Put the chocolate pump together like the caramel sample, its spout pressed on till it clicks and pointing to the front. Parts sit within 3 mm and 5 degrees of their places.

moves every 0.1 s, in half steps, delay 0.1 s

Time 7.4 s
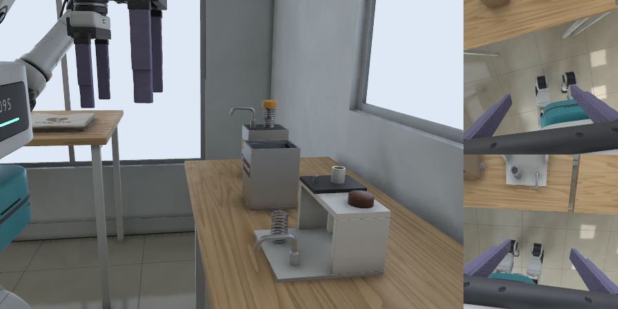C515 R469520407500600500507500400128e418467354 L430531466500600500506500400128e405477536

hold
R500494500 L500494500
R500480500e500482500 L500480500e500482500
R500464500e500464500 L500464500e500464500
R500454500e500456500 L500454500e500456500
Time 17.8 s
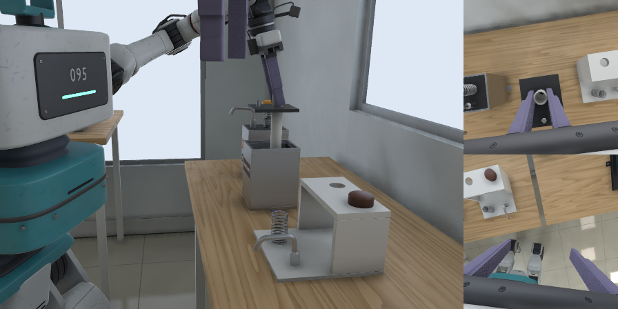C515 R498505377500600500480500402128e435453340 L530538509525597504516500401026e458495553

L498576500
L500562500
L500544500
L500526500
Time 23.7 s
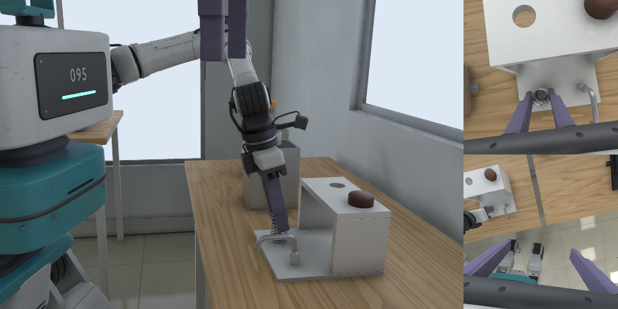C515 R498505377500600500480500402128e435453340 L527590448525597504516500401034e495495513

L500498500
L500486500
L500468500
L500446500
L500426500
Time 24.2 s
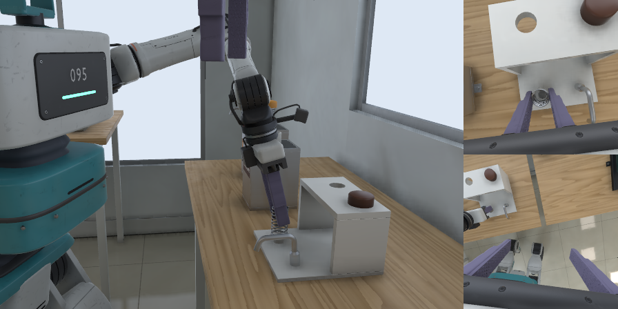C515 R498505377500600500480500402128e435453340 L527587448525597504516500401034e494494513

L499410504e477458514
L500402510e472456517
L500402520e470464524
L502406531e467470530
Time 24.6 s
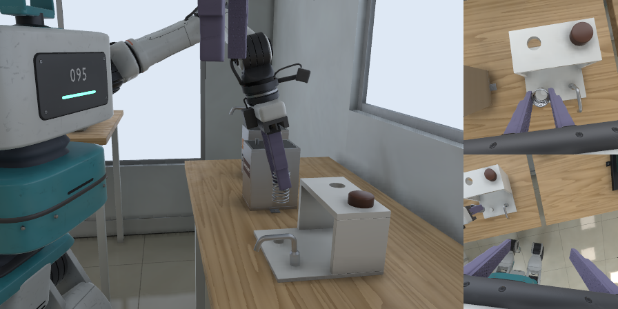C515 R498505377500600500480500402128e435453340 L527566450526597504516500401034e489486517

L503412544
L504420558
L503434574
L502450586
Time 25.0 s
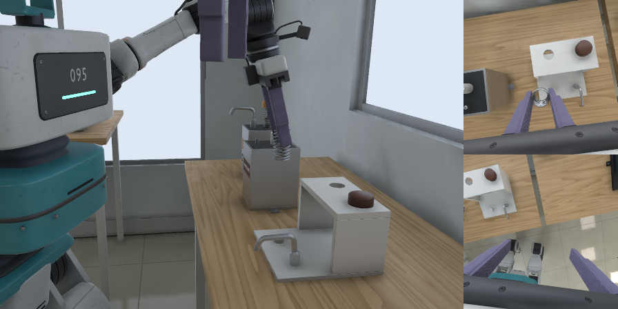C515 R498505377500600500480500402128e435453340 L527547461525597504516499401034e481481526

L505468595
L506484599e452526562
L505494601e454530556
L503500601e454538554
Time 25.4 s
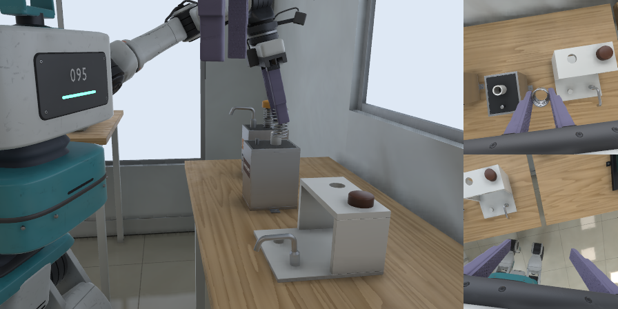C515 R498505377500600500480500402128e435453340 L528541482525597503516499401034e471486540

L504504599
L505504593
L504502577
L503500556
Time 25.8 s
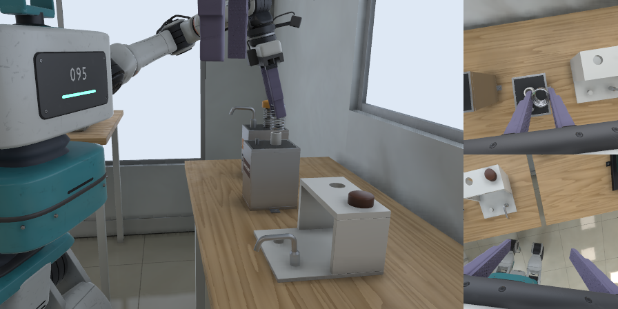C515 R498505377500600500480500402128e435452340 L530541503525597503516499401034e462495551

L501500533
L501500515
L501500504
hold
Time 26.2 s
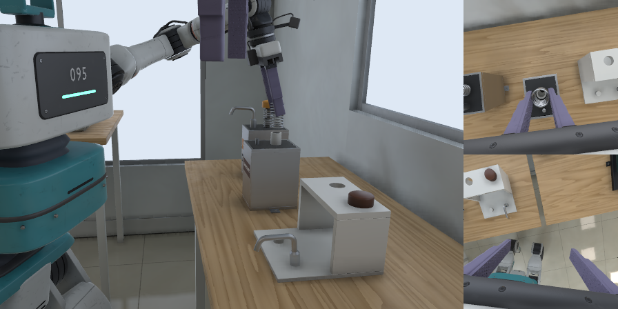C515 R498505377500600500480500402128e435452340 L530541509525597504516500401034e459499553

L500500500
hold
L500502500
L500516500
L500530500
L500538500
L498540500
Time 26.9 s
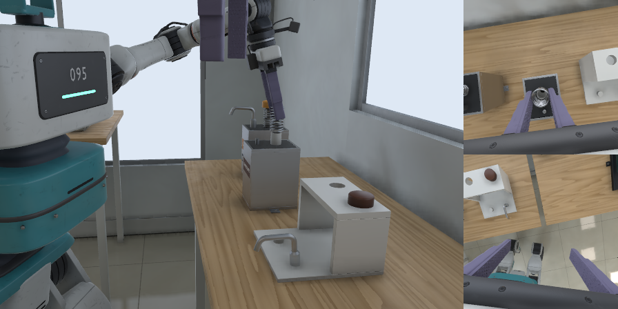C515 R498505377500600500480500402128e435452340 L530545509525597504516500401034e458500554

L498534500
L500522498
L500512500
hold
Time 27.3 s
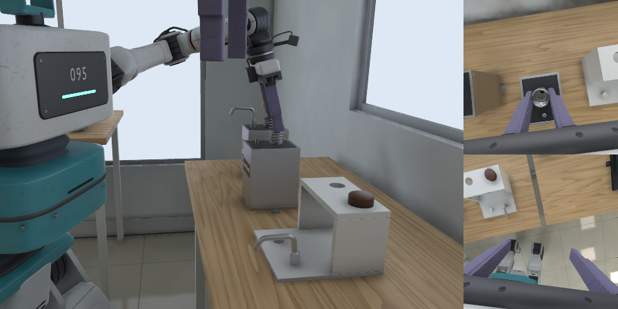C515 R498505377500600500480500402128e435452340 L530552509525597504516500401034e458503555

L500500500
hold
L500500500500500500536
hold
hold
